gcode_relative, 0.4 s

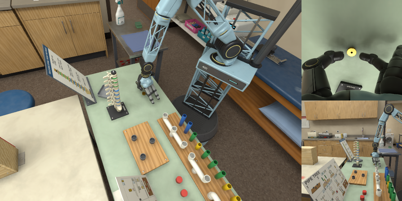R 459 -357 27, 0 0 -100, 11 99 0, 41, tips 0 -33 158, 30 125 157, 0 31 160, -30 125 157. Base. Camera 1106 129 934, -53 -34 -78, -62 78 8

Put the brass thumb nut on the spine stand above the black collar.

G91 G1 X0.2 Y0.5 Z-16.9 A0.0 B0.0 C0.0 S39.2
M100 (thumb) 0.0 2.7 0.1
M100 (middle) 0.0 -2.4 0.2
